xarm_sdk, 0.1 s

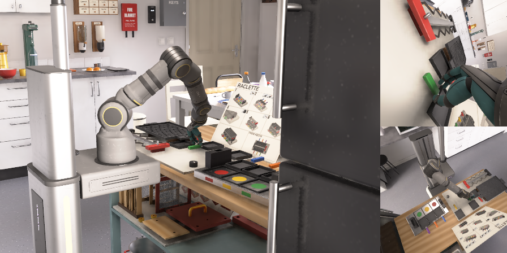R 504 160 903, 37 0 -93, 0 100 0, 26, tips 13 20 104, 20 58 105, 5 59 105. Base. Camera -612 -1451 1409, 54 81 -22, 83 -56 0
arm.set_servo_cartesian([504.1, 159.9, 902.9, -179.8, 21.8, -179.7])
arm.set_gripper_position(274)
arm.move_thumb(12.6, 19.8, 104.1)
arm.move_index(20.0, 58.2, 105.4)
arm.move_middle(5.4, 58.5, 104.8)
base.move(0.0, 0.0, 0.0)

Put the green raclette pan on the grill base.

arm.set_servo_cartesian([504.1, 160.3, 889.5, -179.8, 21.8, -179.7])
arm.set_gripper_position(191)
arm.move_thumb(12.6, 23.6, 104.1)
arm.move_index(20.0, 53.7, 105.4)
arm.move_middle(5.4, 54.9, 104.8)
base.move(0.1, -0.1, 0.0)
